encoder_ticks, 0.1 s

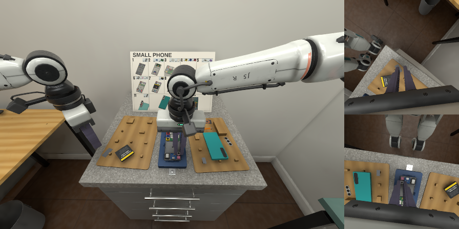R joints 113 15 -110 101 -70 74 -100, 408 -24 40, 0 0 -100, 2 100 0, 9. L joints 116 57 -111 111 103 -86 6, 422 268 67, 0 0 -100, 71 70 1, 14. Torso joints 310. Base. Head 0 40. Camera 155 0 419, 77 0 -64, 0 -100 0
3331,2221,799,3192,1253,2885,906,9,3368,2694,790,3316,3222,1065,2118,14,310,0,0,2048,2048,2504

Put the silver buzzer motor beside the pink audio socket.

3327,2220,797,3191,1248,2882,902,8,3367,2694,790,3316,3222,1065,2118,14,310,0,0,2048,2049,2504
